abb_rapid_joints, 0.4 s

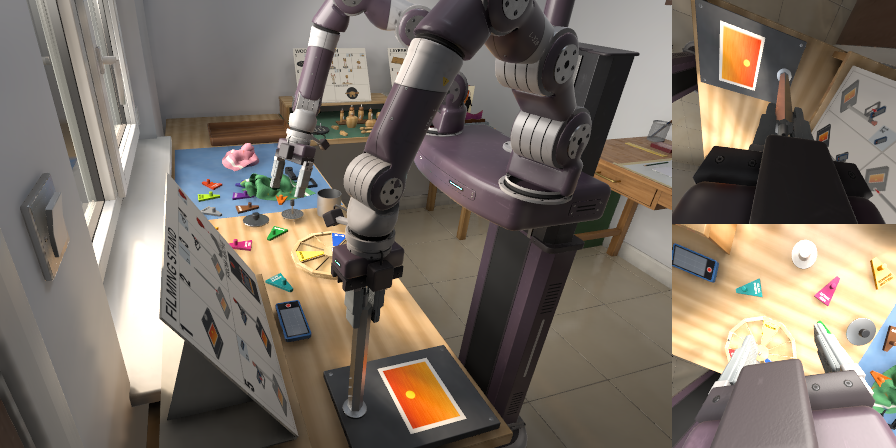R joints 19 33 22 111 81 16 -131, 443 -258 205, 28 19 -94, 54 -84 -1, 82. L joints 17 37 9 106 0 28 81, 438 305 236, 0 0 -100, 99 14 0, 24. Torso joints 788. Base. Camera 651 796 688, -27 -83 -48, -96 29 4
T_ROB_R: MoveAbsJ [19.3,32.7,21.6,111.0,81.3,16.0,-131.5], vmax, fine, tool0;
T_ROB_R: g_MoveTo 81.5;
T_ROB_L: MoveAbsJ [17.0,36.8,9.4,105.6,0.0,27.8,81.3], vmax, fine, tool0;
T_ROB_L: g_MoveTo 24.0;
Set_torso [787.7];
Set_base [0.0,0.0,0.0];

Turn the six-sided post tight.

T_ROB_R: MoveAbsJ [19.3,32.6,21.7,111.0,81.5,16.0,-131.7], vmax, fine, tool0;
T_ROB_L: MoveAbsJ [16.9,35.9,10.5,105.6,-0.9,27.1,26.1], vmax, fine, tool0;
T_ROB_L: g_MoveTo 14.1;
Set_base [0.0,0.1,0.0];
